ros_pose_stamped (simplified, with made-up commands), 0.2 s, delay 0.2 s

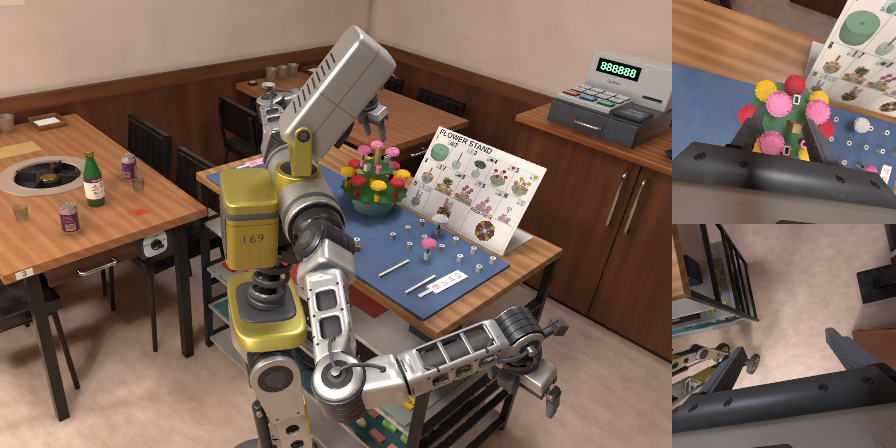R 363 -486 218, 37 21 -91, 49 -87 0, 110. L 422 592 270, 37 22 -90, 52 -85 0, 55. Base. Camera -209 -1141 1000, 25 83 -51, 97 -25 7
right_pose: {position: {x: 0.3634, y: -0.4865, z: 0.2183}, orientation: {x: -0.945, y: -0.245, z: -0.210, w: 0.055}}
right_gripper: {position: 0.1100}
left_pose: {position: {x: 0.4217, y: 0.5918, z: 0.2697}, orientation: {x: -0.939, y: -0.266, z: -0.211, w: 0.058}}
left_gripper: {position: 0.0550}
base: {forward: 0.0000, left: 0.0000, turn_left: 0.000}

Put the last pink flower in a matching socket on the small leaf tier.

right_pose: {position: {x: 0.3635, y: -0.4865, z: 0.2182}, orientation: {x: -0.945, y: -0.245, z: -0.210, w: 0.055}}
left_pose: {position: {x: 0.4364, y: 0.5095, z: 0.2537}, orientation: {x: -0.954, y: -0.206, z: -0.212, w: 0.043}}
left_gripper: {position: 0.0552}
